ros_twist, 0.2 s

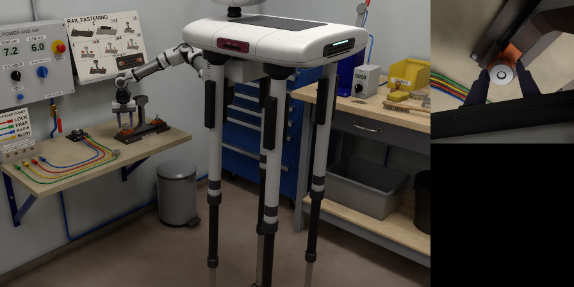R 804 80 80, 0 -1 -100, -60 -80 1, 44. Base. Camera -923 1227 880, 64 -66 -41, -72 -70 0

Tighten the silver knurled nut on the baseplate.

twist: {linear: {x: 0.000, y: 0.000, z: 0.000}, angular: {x: 0.00, y: 0.00, z: 0.00}}
gripper: {position: 0.050}
cmd_vel: {linear: {x: 0.000, y: 0.000}, angular: {z: 0.00}}
